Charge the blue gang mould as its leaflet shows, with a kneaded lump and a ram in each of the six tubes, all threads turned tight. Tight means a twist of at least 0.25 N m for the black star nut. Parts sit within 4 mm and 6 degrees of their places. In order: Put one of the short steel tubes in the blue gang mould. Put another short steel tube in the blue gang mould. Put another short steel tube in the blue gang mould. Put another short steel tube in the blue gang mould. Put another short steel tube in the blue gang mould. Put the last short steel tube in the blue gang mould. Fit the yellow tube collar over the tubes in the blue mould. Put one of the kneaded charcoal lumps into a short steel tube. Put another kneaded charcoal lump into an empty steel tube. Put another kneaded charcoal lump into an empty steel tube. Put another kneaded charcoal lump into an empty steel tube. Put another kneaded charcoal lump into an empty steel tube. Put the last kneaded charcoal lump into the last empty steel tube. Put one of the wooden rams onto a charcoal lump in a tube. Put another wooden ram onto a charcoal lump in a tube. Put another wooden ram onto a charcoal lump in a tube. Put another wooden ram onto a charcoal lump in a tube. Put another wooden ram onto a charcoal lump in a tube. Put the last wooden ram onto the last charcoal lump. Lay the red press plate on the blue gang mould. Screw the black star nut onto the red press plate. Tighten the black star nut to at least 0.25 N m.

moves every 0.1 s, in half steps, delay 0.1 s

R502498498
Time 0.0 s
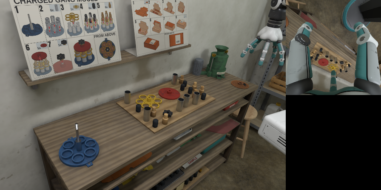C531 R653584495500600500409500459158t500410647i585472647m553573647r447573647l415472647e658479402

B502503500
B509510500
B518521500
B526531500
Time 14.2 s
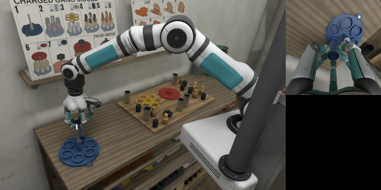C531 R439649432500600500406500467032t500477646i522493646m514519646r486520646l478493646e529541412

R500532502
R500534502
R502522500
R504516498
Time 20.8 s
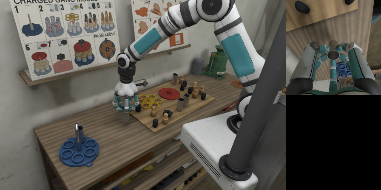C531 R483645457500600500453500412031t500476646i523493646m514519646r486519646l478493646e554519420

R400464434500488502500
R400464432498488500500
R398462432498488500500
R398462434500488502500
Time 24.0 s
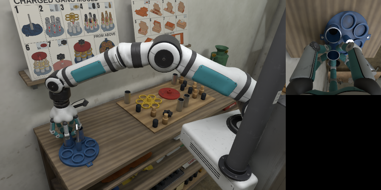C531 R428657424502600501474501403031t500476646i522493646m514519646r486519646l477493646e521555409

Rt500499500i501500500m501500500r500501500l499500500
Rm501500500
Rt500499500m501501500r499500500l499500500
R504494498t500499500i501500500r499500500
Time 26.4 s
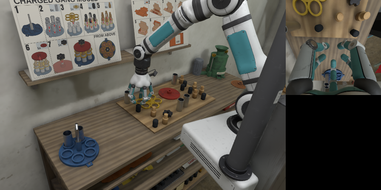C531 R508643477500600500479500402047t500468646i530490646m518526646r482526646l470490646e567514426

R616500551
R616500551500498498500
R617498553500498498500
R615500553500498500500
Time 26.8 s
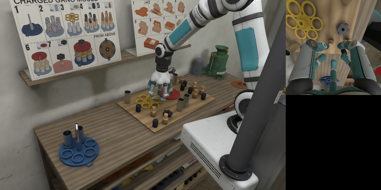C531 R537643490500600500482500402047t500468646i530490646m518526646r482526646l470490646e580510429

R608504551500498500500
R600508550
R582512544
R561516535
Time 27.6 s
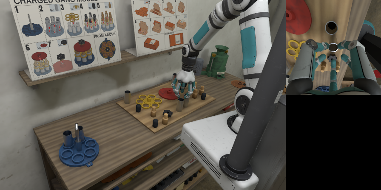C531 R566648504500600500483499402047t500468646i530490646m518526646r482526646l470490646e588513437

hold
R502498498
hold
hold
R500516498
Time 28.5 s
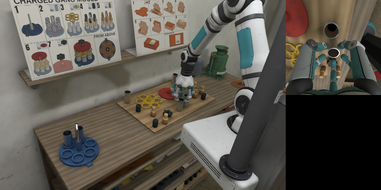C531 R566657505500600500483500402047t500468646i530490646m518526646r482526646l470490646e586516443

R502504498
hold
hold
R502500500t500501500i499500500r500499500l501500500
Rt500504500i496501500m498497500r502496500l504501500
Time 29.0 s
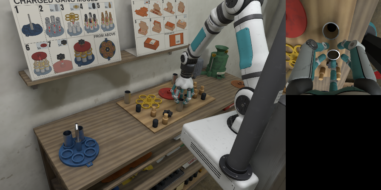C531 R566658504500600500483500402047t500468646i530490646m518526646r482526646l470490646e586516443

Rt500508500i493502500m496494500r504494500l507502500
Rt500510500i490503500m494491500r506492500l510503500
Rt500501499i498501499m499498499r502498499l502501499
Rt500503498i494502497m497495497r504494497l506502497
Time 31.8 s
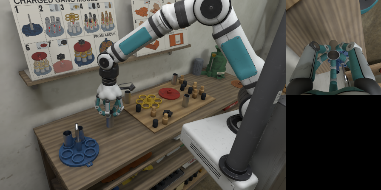C531 R466640437501600500435501424031t500476645i523492645m514519645r486519646l478492645e546523412

R434532451
R455538465l510505495
R476538482500500502500
R491532493r506490494
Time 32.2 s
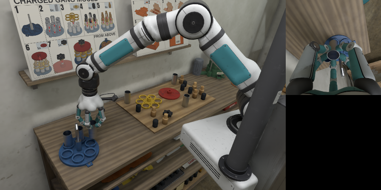C531 R453648428501600500433500426031t500476645i523492645m514519645r486519646l478493645e537531410

R500518498
hold
hold
hold
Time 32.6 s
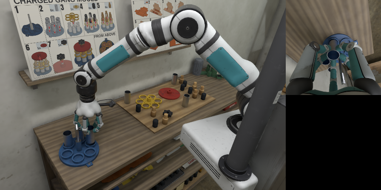C531 R452652428500600500433500426031t500476645i523492645m514519645r486519645l478493645e535532410

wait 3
R500504498
R498512496502500498500
R498516496
R502514498
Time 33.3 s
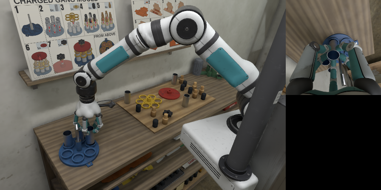C531 R451654427501600501433501426031t500476645i523492645m514519645r486519645l478493645e534535410

R504512500
R504510500
R502506500
R502500500
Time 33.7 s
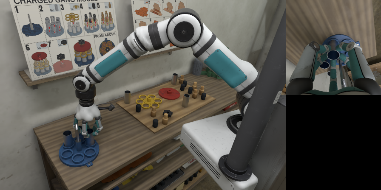C531 R451657427501600501433501426031t500476645i523492645m514519645r486519645l478493645e533536410

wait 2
R504498500t500504498i495502498m497496498r503495498l505502498
Rt500501500i499500500m500499500r500499500l501500500
Rt500499500i501500500m500501500r500501500l499500500
R502498498t500499500m500501500
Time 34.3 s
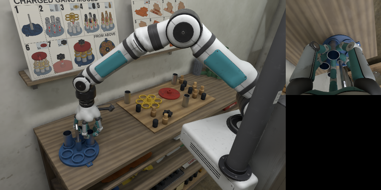C531 R451658427501600501433501426034t500475646i524492646m515520646r485521646l476492646e533536410

Rt500499499i501500499m500501499r500501499l499500499
R502494500t500499500m501501500r499501500l499500500
R504478504t500495500i505498500m503504500r497504500l495499500
R509460511t500490501i509497501m506508501r494507501l491497501
R521450538r494507501l491497501
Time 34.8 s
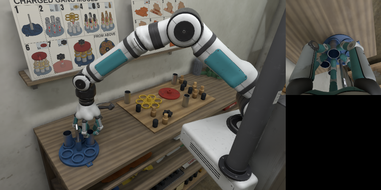C531 R451655428501600501433501426040t500472646i527491645m516522645r484523646l474492645e533535410

R532450568502498500500i506498501
R541464591508492497500t500497500r498503500
R546478603516484497500m501502500
R549490606522478496500l499500500
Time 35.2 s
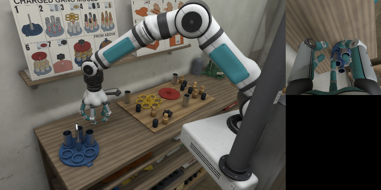C531 R460646447502600506438506422056t500464646i534489646m521529646r479529646l466489646e541528416

R549496608526474496500
R551500608528472498500
R551502608528470500500
R551502608530470500500
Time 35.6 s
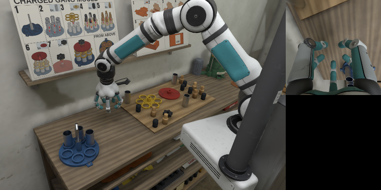C531 R471646471501597525455523414057t500463646i534489646m522530646r479529646l466489646e546525421

R551504608530472502500
R551504608528472504500
R551504608524474504500
R546508601520480504500
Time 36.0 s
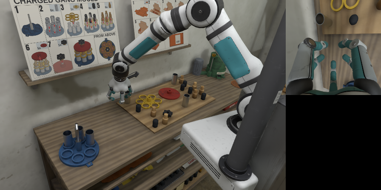C531 R481647495492590543473539412057t500463646i534489646m522530646r479529646l466489646e552524427

R541510591514486505500
R534514576508492503500
R527514558
R519518537502500500500
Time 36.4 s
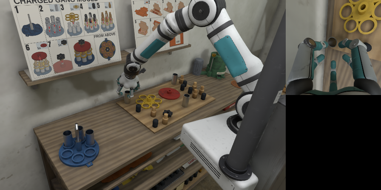C531 R489650512488587548478545413057t500463646i534489646m522530646r479529646l466489646e554526435

R512520521
R507514509
hold
hold
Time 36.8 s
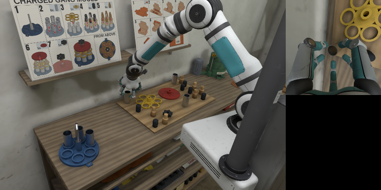C531 R490654515488587548478545413057t500463646i534489646m522530646r479529646l466489646e553528437

hold
hold
R499514508
R497530514
R497536514
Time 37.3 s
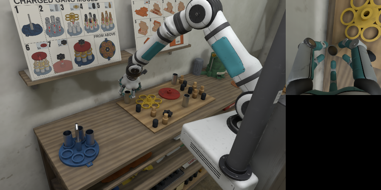C531 R490656516488587548478545414057t500463646i534489646m522530646r479529646l466489646e552530439

R499530508
R502518502
hold
hold
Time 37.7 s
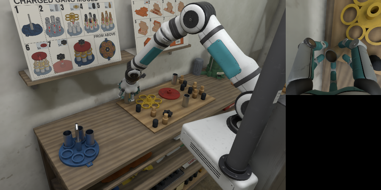C531 R489662518488587548478545414057t500463646i534489646m522530646r479529646l466489646e550533441

hold
Rt500501500i499500500m500499500r501499500l501500500
R502498500t500504500i496502500m498497500r503496500l505501500
Rt500507500i492503500m496494500r505493500l508502500
Rt500510500i490503500m494492500r506492500l510503500
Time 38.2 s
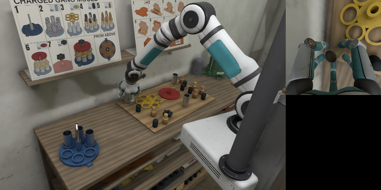C531 R489662518488587548478545414051t500467646i531490646m520527646r481526646l469490647e550533441

Rt500511500i489503500m493491500r507491500l511504500
Rt500510500i495501500m493491500r504494500l507502500
Rt500498500i495502500m500501500r501498500l501500500
Rt500503498i496502498m497496498r503496498l505502498
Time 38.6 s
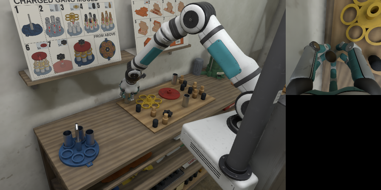C531 R489661518488587548478545414037t500474648i524492647m516522648r485521648l475492648e550533441

Rt500507496i491503495m494492495r506492495l510504495
Rt500512495i487504493m491488493r509488493l515505493
Rm491488493l514505493
Rt500509496r509489493
hold
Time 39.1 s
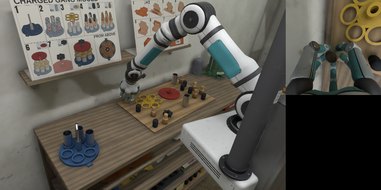C531 R489662518488587548478545413035t500475646i523492646m516522646r485520647l477492646e550533441

hold
R495482486i487504494
R485468469
R469464440
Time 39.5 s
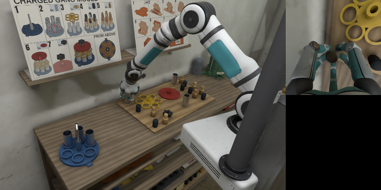C531 R488660516488587548478545413035t500475646i523492646m516521646r486520646l477493646e550531438

R455466417
R442466402
R434466397500502500500
R430464397
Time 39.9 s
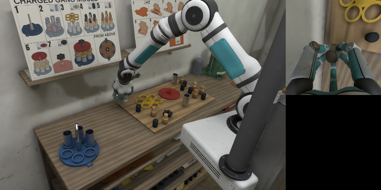C531 R477653498488587549478545414035t500475646i523492646m516521646r486520646l477493646e547528427

R430462399498502500500
R430462399498504500500i486505493l512503494
R428462397
R428464397498502500500
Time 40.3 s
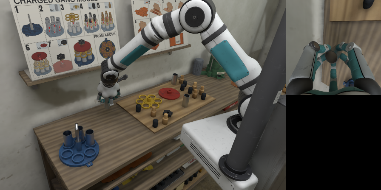C531 R460645476489587549475545414035t500475646i523492646m516521646r486520646l477493646e542528417

R428462399498502500500
R430462399
R430462399500502500500
R430462399
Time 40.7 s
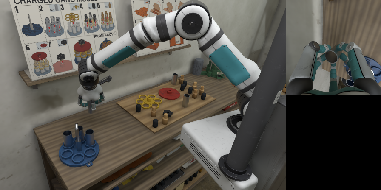C531 R444638455490587548474545414035t500475646i523493646m516521646r486520646l478493646e536532407

R430464397498502500500
R437466393
R453472387498502500500
R485490383
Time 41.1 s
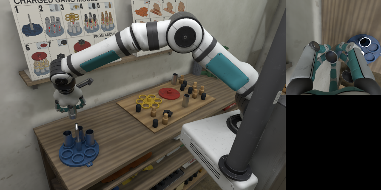C531 R430631435492588548473544414035t500475646i523493646m516521646r486520646l478493646e530537400

R513516389500502502500
R523556416
R520588448
R512592479m490490494l511502495
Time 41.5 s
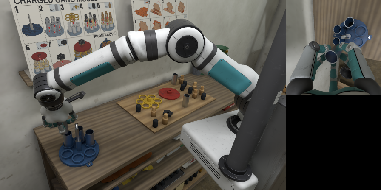C531 R429635412492587548472544415035t500475646i523493646m516521646r486520646l478493646e528540390

R506576496
R504556500
R504538500
R504518500
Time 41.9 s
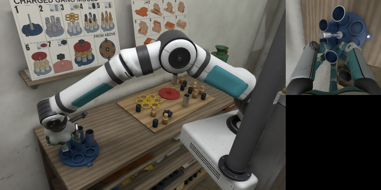C531 R430654410492588548472544415035t500475646i523493646m515521646r485520646l477492646e524548388

hold
R502496500
hold
hold
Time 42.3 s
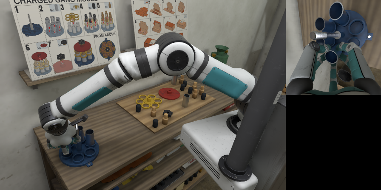C531 R430656410492588548472544415035t500475646i523493646m515521646r485520646l477492646e524548388

hold
Rm492489493r510490493l511503495
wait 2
R500500502490500495500
R498502502483500491500
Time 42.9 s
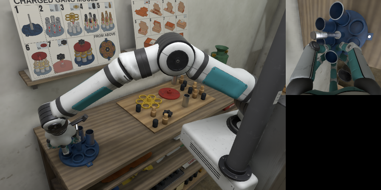C531 R430656409492588547472543414034t500475646i523493646m516521646r486520646l477492646e523549389

R498508504487500493500
R502516500
R504518500i485504492m492490494
R504516500
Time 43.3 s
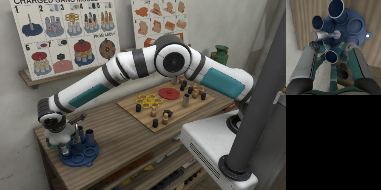C531 R430659410496592540474538411034t500475646i523493646m516521646r486520646l477492646e522551391

R504508500
hold
hold
R502500500t500506497i489503495m494493496r507492495l508502497
Rt500502499i496501498m498497499r502497498l503501499
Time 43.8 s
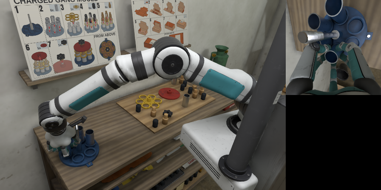C531 R430661410496592540474538411034t500475646i523492646m516521646r486520646l477492646e521552391

Rt500499500i501500500m500501500r500501500l499500500
hold
Rt500499500m500501500r500501500l499500500
R502494500t500499500i501500500m500501500r500501500
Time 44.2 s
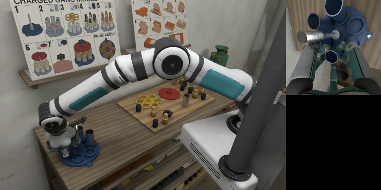C531 R430661410496592540474538411038t500473646i525492647m517522646r485521647l476492646e521552391

R504476500t500497500i503499500m502502500r498502500l497499500
R506450498t500495500i507498500m504505500r496505500l494498500
R513418489t500495500m503504500l494498500
R524400480i504499500
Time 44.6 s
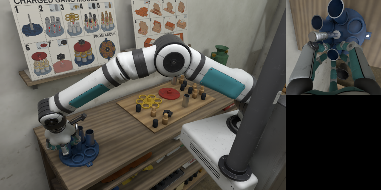C531 R430654410496592540474538411045t500469646i529491647m519525646r483524647l472491646e524546390

R554406470500502502500m500501500
R582428471
R594458517502502502500l499500500
R592484569502504504500
